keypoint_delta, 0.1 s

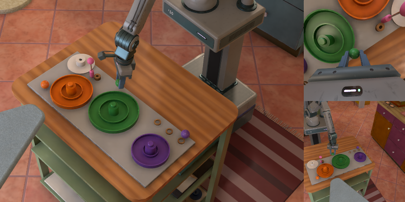R -83 1499 1318, -13 99 -4, -25 0 97, 32. Camera 1577, 2 77 63, 100 -3 0

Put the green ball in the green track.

R531503459499499503500500493
